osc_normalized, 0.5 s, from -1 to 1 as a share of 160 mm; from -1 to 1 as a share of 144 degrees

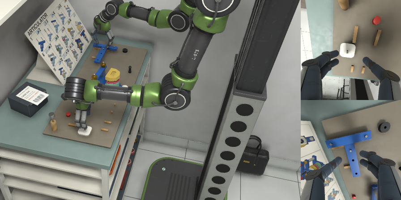R 591 -344 935, 0 0 -100, -99 12 0, 43, tips 0 -31 146, 12 29 147, -12 29 147. L 486 201 937, 0 0 -100, 6 -100 0, 58, tips 0 38 145, 12 -37 147, -12 -37 147. Base. Camera 102 1089 1947, 10 -72 -68, -97 -21 8

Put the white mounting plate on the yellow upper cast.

[0.000, 0.000, 0.000, 0.000, 0.000, 0.000, 0.32, 0.000, 0.000, 0.000, 0.000, 0.000, 0.000, 0.000, 0.000, 0.000, -0.001, 0.020, -0.013, 0.000, 0.000, 0.000, 0.09, 0.000, 0.000, 0.000, 0.000, 0.000, 0.000, 0.000, 0.000, 0.000, 0.000, 0.000, 0.000]
